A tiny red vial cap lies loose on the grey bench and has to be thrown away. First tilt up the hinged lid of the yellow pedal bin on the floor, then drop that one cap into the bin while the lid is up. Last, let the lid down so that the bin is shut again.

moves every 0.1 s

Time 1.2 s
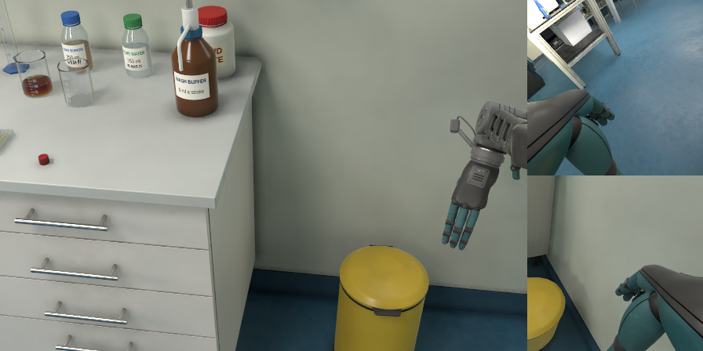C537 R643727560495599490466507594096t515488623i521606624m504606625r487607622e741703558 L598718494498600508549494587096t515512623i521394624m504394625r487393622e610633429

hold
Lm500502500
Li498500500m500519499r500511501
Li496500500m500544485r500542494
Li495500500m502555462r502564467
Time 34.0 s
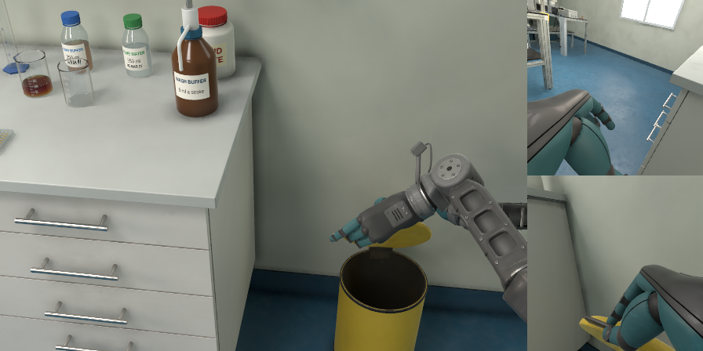C537 R588770558426566510482466593000t516534624i517551625m506545562r490543556e709769566 L537701471453573549572500569048t515496624i515411625m507456574r490460566e607675379

R495529460516492497500 L491486485500499500500
R495532463516492496500 L494492492
R495534466516492496500e489501495
R496537469516492496500e488501495
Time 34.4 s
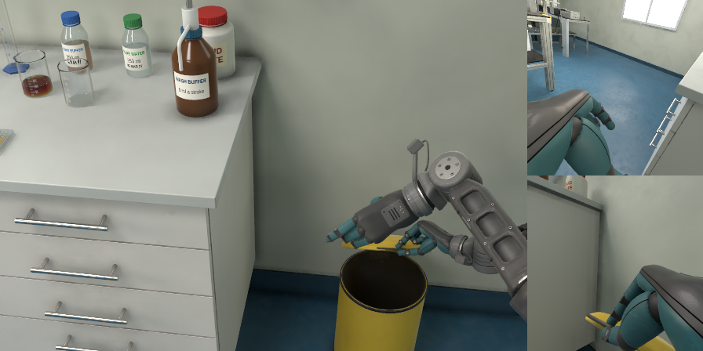C537 R586783543428567518471447580000t517534624i517550625m506545562r490543556e706770562 L535697467452573549571500570048t515496624i515411625m507456574r490460566e609676377

R496538472515493495500e488501493 L500500500
R496540475515493494500e487500491
R497542478515493494500e486499490
R497543482515494494500e486499489
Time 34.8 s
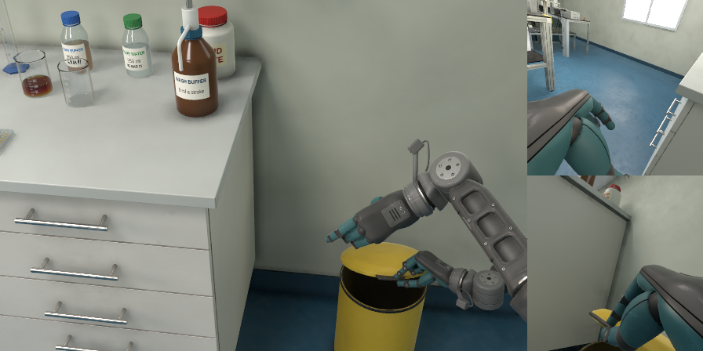C537 R585800533431567526459433563000t518532625i517550625m506545562r490543556e700770559 L535697467452573549571500570048t515496624i515411625m507456574r490460566e609676377

R497541486515495493500t500514496i502491497e485499488
R498536490513496493500
R498531494510496494500
R499525496507497495500
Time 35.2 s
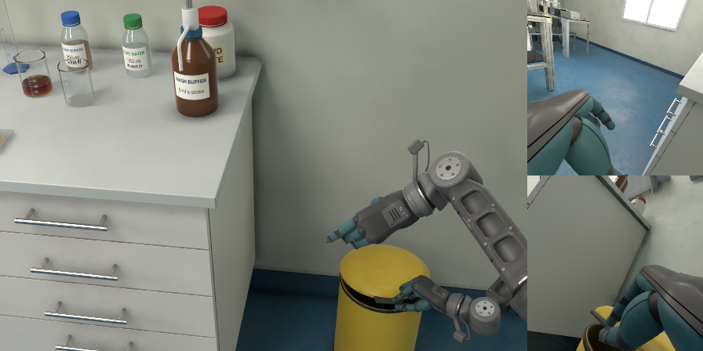C537 R585815528435567535450427546001t520531625i518550625m506545562r490543556e694769554 L535697467452573549571500570048t515496624i515411625m507456574r490460566e609676377

R499518498506498496500t497516495
R499513499504498497500
R499510499503499497500
R499508500502499498500
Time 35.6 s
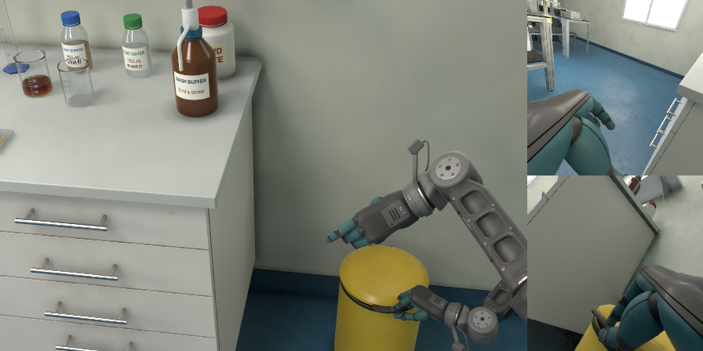C537 R585821527437567539446426540002t520530625i518550625m506545562r490543556e692769551 L535697467452573549571500570048t515496624i515411625m507456574r490460566e609676377

R499506500502499498500
R500505500
R500504501501499499500
R500503501t495516495
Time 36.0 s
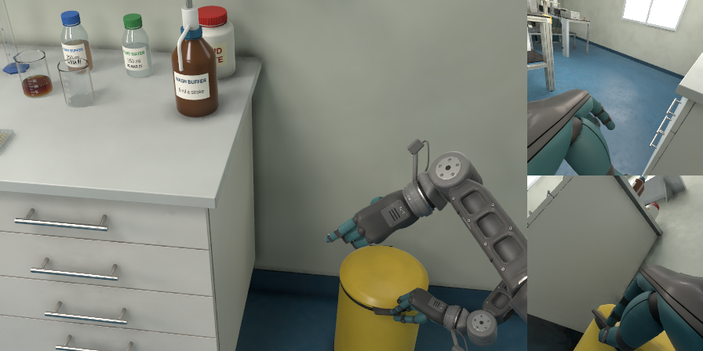C537 R585824527437566540445425538002t520530625i518550625m506545562r490543556e691768550 L535697467452573549571500570048t515496624i515411625m507456574r490460566e609676377

R500502501501500499500
hold
hold
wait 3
L501500501
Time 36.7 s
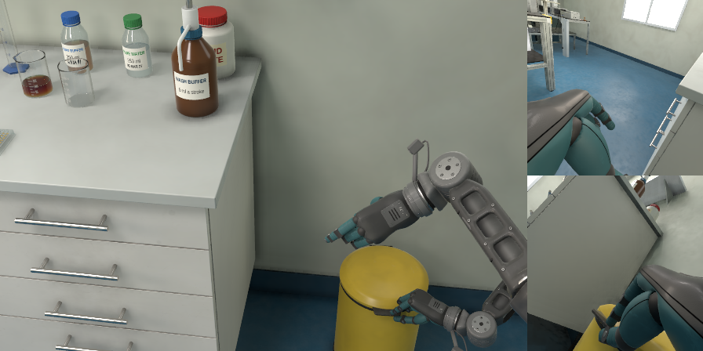C537 R585824527437566541445425537002t520530625i518550625m506545562r490543556e691768550 L535697467452573549571500570048t515496624i515411625m507456574r490460566e609676377

Rt494517495
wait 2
R500501500t497509498i500496499
R501501500t501500500i500501500
R502501499t500498500i500502501
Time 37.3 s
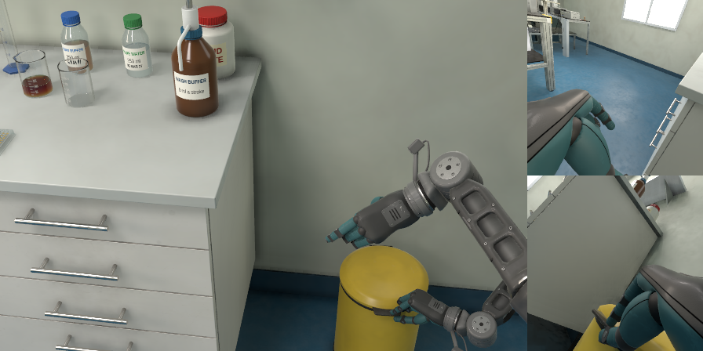C537 R585824527437566541445425537003t520529626i517550625m506545562r490543556e691768549 L535697467452573549571500570048t515496624i515411625m507456574r490460566e609676377

R503501499t500496500i500504501
R504501498t498491499i499515500m500499503r500499502
R505501497t496481498i498529499m500499506r500499505
R507501495t496478499i498538495r500499506
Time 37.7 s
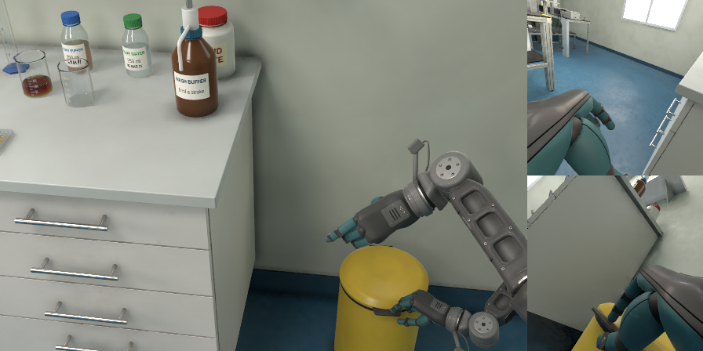C537 R586824527438567541445425537019t518520625i517564626m506544565r490542558e692769549 L535697467452573549571500570048t515496624i515411625m507456574r490460566e609676377

R509500494t497487499i498524498m500500506r500499506
R514499491t498497500i499508500m500500506r500499505e508501501
R520499487i499497502r500499504e511502501
R526497484m500500503e516503499
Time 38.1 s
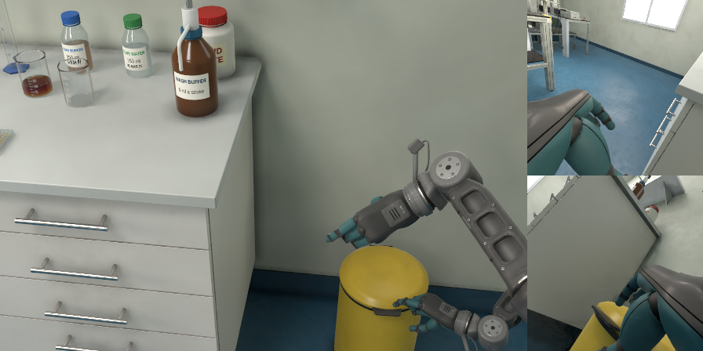C537 R592824523437567541444425537042t515508624i515586625m506543573r490540565e695769549 L535697467452573549571500570048t515496624i515411625m507456574r490460566e609676377

R529493482t500501500i500498501e520503498
R528487482e521502500
R525483483e519501501
R519481488500500500500
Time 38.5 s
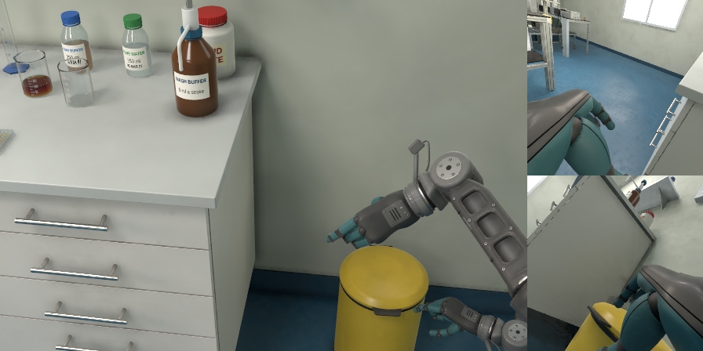C537 R603819515438567540444426537040t515509624i515584626m506543574r490540566e703770549 L535697467452573549571500570048t515496624i515411625m507456574r490460566e609676377

R514481492
R508483495
R505487497
R502492498
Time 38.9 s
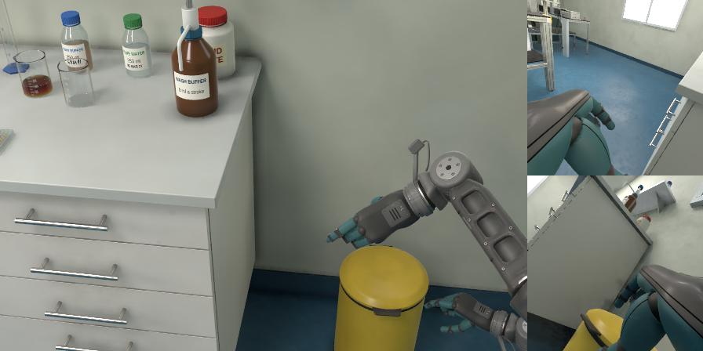C537 R607812513438567540444426537040t515509624i515584626m506543574r490540566e708770550 L535697467452573549571500570048t515496624i515411625m507456574r490460566e609676377

hold
hold
hold
hold
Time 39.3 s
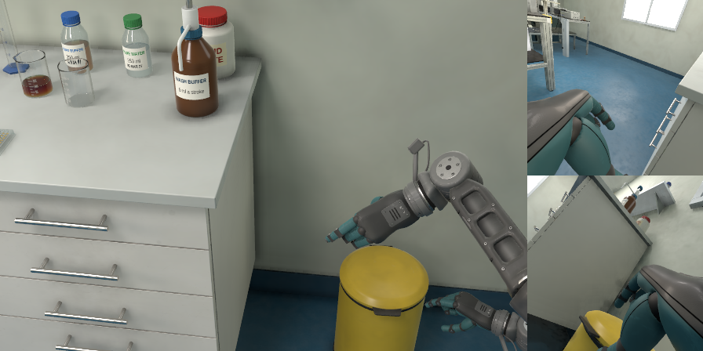C537 R608812513438567540444426537040t515509624i515584626m506543574r490540566e708770550 L535697467452573549571500570048t515496624i515411625m507456574r490460566e609676377

hold
hold
hold
hold
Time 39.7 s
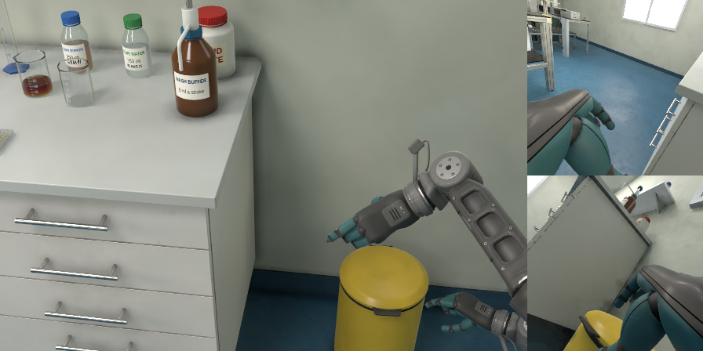C537 R608812513438567540444426537040t515509624i515584626m506543574r490540566e708770550 L535697467452573549571500570048t515496624i515411625m507456574r490460566e609676377

done
